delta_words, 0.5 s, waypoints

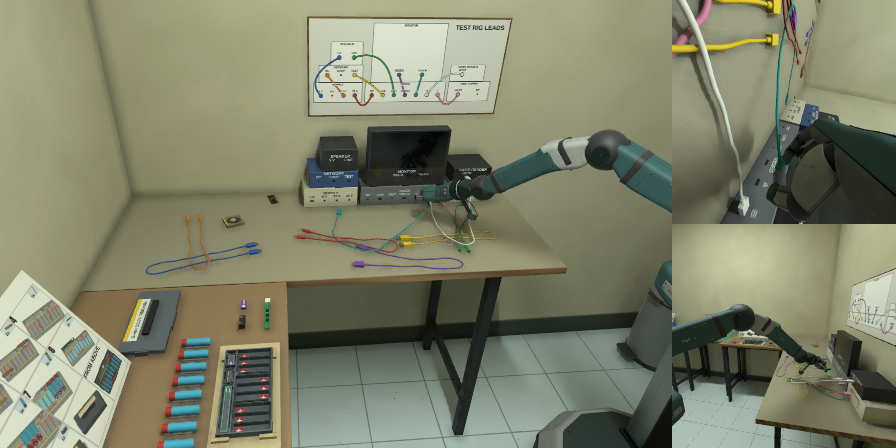R 325 746 1443, -8 54 84, -100 -6 -5, 4, tips 19 33 107, 19 59 109, 7 45 62. Base. Camera 1633, 1 51 86, 100 -2 0

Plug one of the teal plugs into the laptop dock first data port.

R left 4 down 5 away 33 tipaway 4 tipleft 1 close 4t502516492i503484490m500500500 B500500500
